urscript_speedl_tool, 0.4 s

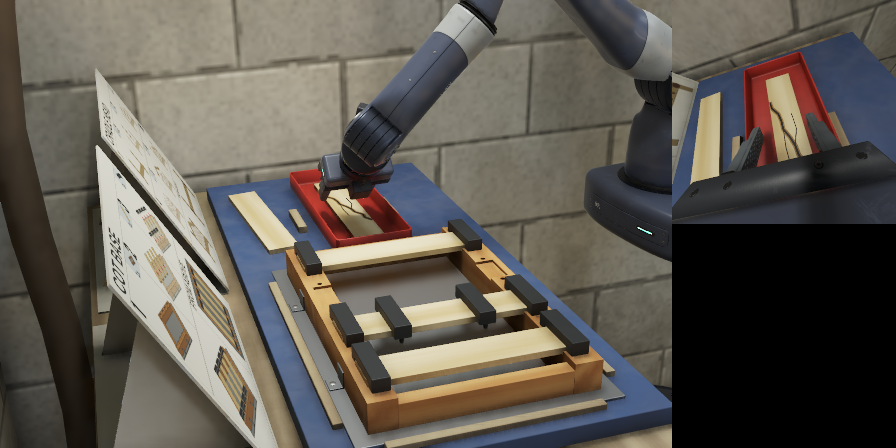R -5 550 1431, -20 65 73, 96 -1 27, 63. Base. Camera 617, -1 39 92, 100 4 0

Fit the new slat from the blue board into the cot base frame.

speedl(in_tool([0.055, -0.147, -0.045, 0.06, 0.02, -0.05]), a=5)
rq_move(118)
set_base([0.000, 0.000, 0.000])
